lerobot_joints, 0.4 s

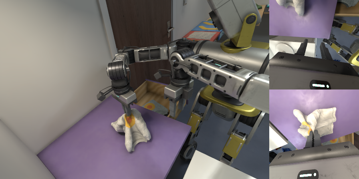R joints 90 46 -76 98 -88 104 -129, 458 -217 275, 0 0 -100, 1 -100 0, 4. L joints 105 6 -85 104 100 -93 9, 333 -53 301, 11 0 -99, -99 -1 -11, 44. Torso joints 338. Base. Camera 683 194 719, -46 -67 -58, -75 64 -15
{"right_j1.pos": 90.0, "right_j2.pos": 46.3, "right_j3.pos": -76.2, "right_j4.pos": 97.7, "right_j5.pos": -88.0, "right_j6.pos": 103.7, "right_j7.pos": -128.8, "right_grip.pos": 3, "left_j1.pos": 105.3, "left_j2.pos": 5.9, "left_j3.pos": -85.3, "left_j4.pos": 103.9, "left_j5.pos": 100.3, "left_j6.pos": -93.5, "left_j7.pos": 9.3, "left_grip.pos": 40, "t1.pos": 338.3, "forward.pos": 0.0, "left.pos": 0.0, "turn_left.pos": 0.0}

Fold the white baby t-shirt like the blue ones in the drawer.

{"right_j1.pos": 89.0, "right_j2.pos": 46.5, "right_j3.pos": -76.6, "right_j4.pos": 98.1, "right_j5.pos": -88.8, "right_j6.pos": 102.7, "right_j7.pos": -128.8, "right_grip.pos": 2, "left_j1.pos": 105.3, "left_j2.pos": 5.9, "left_j3.pos": -85.3, "left_j4.pos": 103.9, "left_j5.pos": 100.3, "left_j6.pos": -93.5, "left_j7.pos": 9.3, "left_grip.pos": 40, "t1.pos": 338.3, "forward.pos": 0.1, "left.pos": 0.0, "turn_left.pos": 0.0}
